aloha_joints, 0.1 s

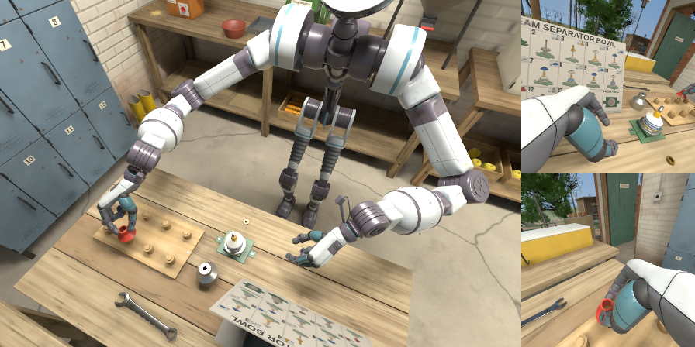R joints 55 52 -26 96 28 -64 91, 850 -462 108, 46 34 -82, 59 -81 0, 11, tips 21 35 153, 24 79 155, 9 55 79. L joints 54 49 -41 117 52 -47 64, 679 81 94, -1 -70 -71, -100 1 0, 19, tips 21 -30 153, 22 -85 155, 9 -54 93. Torso joints 475. Base. Camera 1013 90 899, -56 -23 -79, -40 92 2
[0.938, 0.854, -0.724, 2.037, 0.910, -0.818, 1.125, 0.16, 0.021, -0.030, 0.153, 0.022, -0.085, 0.155, 0.009, -0.054, 0.093, 0.962, 0.915, -0.457, 1.672, 0.496, -1.114, 1.581, 0.09, 0.021, 0.035, 0.153, 0.024, 0.079, 0.155, 0.009, 0.055, 0.079, 0.475, 0.000, 0.000, 0.000]

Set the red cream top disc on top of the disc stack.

[0.938, 0.854, -0.724, 2.038, 0.910, -0.818, 1.125, 0.16, 0.021, -0.030, 0.153, 0.022, -0.085, 0.155, 0.009, -0.054, 0.093, 0.955, 0.905, -0.457, 1.759, 0.478, -1.176, 1.608, 0.00, 0.022, 0.041, 0.152, 0.024, 0.073, 0.153, 0.009, 0.055, 0.079, 0.474, 0.000, 0.000, 0.000]
